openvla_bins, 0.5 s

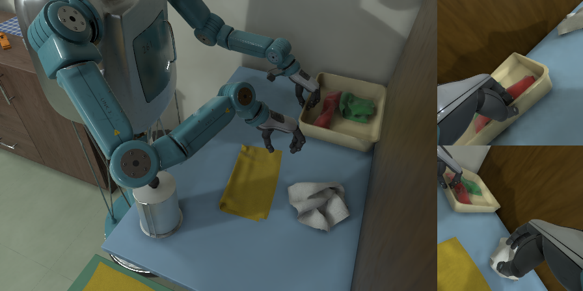R 171 5 912, 14 71 69, 99 -9 -10, 41, tips 15 19 124, 21 75 125, 4 75 125. L 312 -139 1196, 13 75 65, -90 -18 39, 0, tips 15 -40 124, 20 -52 126, 5 -53 125. Base. Camera 1582, 0 -72 -70

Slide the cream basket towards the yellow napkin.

128 128 128 128 128 128 109 128 128 128 128 128 128 128 128 128 106 127 128 128 128 128 0 128 128 128 128 128 128 128 128 128 128 128 128
